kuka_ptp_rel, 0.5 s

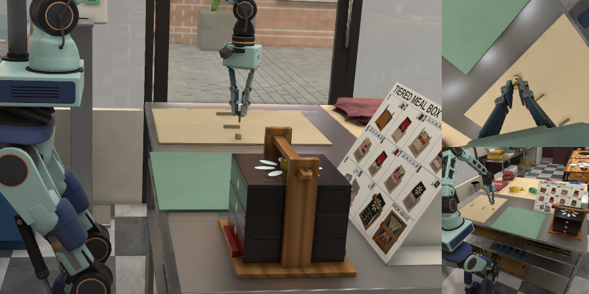R joints -19 39 -20 100 18 44 -70, 537 36 100, 0 0 -100, -87 50 0, 14. Torso joints 378. Base. Camera 185 -1963 578, 14 95 -28, 99 -14 5

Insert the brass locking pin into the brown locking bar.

PTP_REL {A1 -0.11, A2 0.02, A3 -0.03, A4 -0.02, A5 -0.04, A6 0.00, A7 0.12}
GRIP(6.1)
SET_base({forward 0.0, left -35.4, turn_left 0.00})
